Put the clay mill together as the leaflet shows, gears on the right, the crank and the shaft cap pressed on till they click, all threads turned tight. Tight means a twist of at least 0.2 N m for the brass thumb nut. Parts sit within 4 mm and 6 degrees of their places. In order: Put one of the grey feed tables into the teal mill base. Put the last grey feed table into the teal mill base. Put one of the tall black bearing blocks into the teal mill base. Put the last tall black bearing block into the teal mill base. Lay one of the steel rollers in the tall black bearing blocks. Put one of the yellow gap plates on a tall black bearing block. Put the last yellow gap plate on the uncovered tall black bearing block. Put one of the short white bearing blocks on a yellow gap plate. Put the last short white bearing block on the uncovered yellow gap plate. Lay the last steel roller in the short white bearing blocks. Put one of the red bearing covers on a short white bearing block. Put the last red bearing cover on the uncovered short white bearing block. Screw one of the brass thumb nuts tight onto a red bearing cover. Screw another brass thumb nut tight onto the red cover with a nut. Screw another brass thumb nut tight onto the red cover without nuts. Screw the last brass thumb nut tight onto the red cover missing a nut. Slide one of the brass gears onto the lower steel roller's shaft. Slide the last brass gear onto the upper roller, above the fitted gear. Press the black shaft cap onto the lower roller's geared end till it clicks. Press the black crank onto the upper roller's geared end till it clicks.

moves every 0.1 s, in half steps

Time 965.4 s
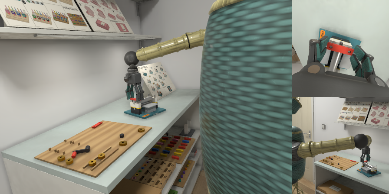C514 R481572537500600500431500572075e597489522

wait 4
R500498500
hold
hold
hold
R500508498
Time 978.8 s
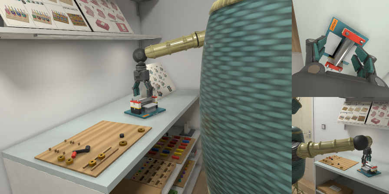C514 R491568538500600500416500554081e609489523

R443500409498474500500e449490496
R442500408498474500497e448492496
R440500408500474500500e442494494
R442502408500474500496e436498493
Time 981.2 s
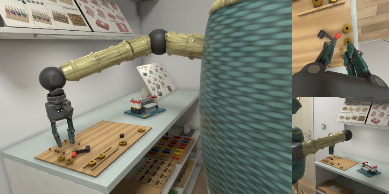C514 R417579421501600500417501444033e516494485

R472526454500488502500e465520467
R487532478500494502500e483522486
R497522495e495514497
hold
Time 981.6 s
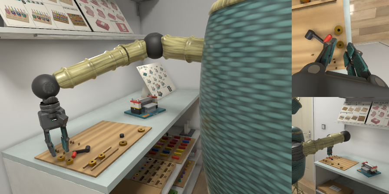C514 R414584417501600500419501441033e511498480

R500500500
hold
hold
hold
R502500500
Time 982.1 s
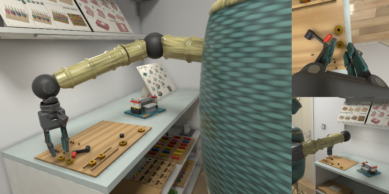C514 R414584417500600500419500441033e511498480

R501500502
hold
hold
hold
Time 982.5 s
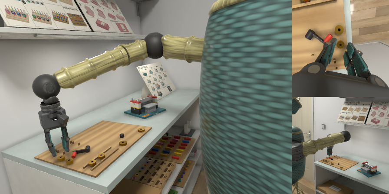C514 R414584417500600500419500441033e511498480

R501514496
R503528497
R503534497
R500528498
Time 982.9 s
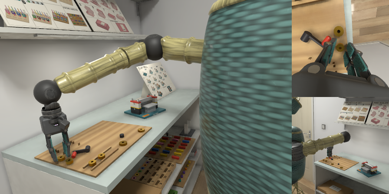C514 R414590417500600500419500441033e511500480

R500518498
R500508500e500510502
R500504500
hold
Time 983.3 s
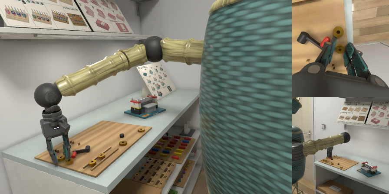C514 R414592417500600500419500441033e510502480

hold
R500498500500498500467
hold
hold
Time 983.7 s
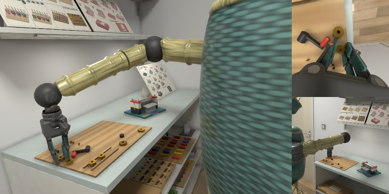C514 R414592417500600500420500440024e510502480

hold
hold
hold
R503482505
R508466516500498500500
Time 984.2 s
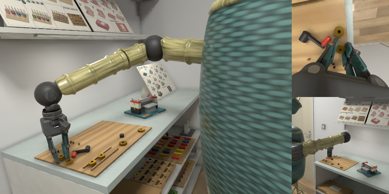C514 R414590418500600500420500440023e511501480

R522462544500494500500e535482535
R536470572500492500500e553488554
R542478590498490500500e564486560
R545478595498488500500e566486559
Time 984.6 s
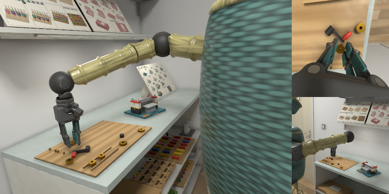C514 R422584433500600499424499435023e521497490

R546478593500488498500e571490558
R546478593500488498500e570492553
R545482595500488500500e569492549
R547480597500488500500e570488545
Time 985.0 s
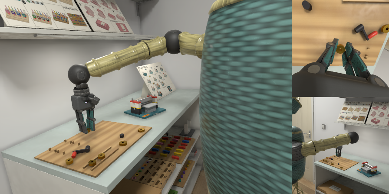C514 R432579454499600499430499428023e536495502

R547480597500488498500e568490541
R545480595500488498500e569494539
R545480595502488500500e569498537
R544478593502488500500e568494533
